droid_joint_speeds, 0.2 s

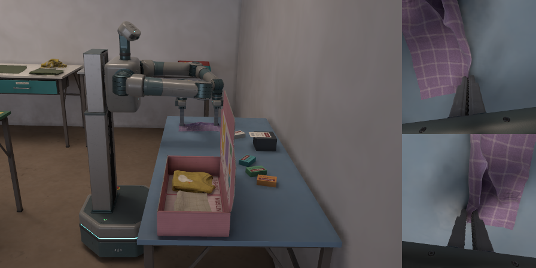R joints 88 6 -98 121 -96 84 114, 390 62 14, -1 -1 -100, 2 -100 1, 12. L joints 88 24 -96 96 -93 83 -106, 613 76 14, 1 -1 -100, -2 100 -1, 2. Torso joints 619. Base. Camera 405 -2135 752, 5 94 -34, 100 -4 3

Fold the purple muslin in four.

[0.05, 0.01, 0.05, 0.07, 0.03, 0.02, 0.06, 0.95, 0.06, -0.01, 0.03, 0.00, 0.07, 0.07, 0.00, 0.97, 0.001, 0.000, 0.000, 0.00]
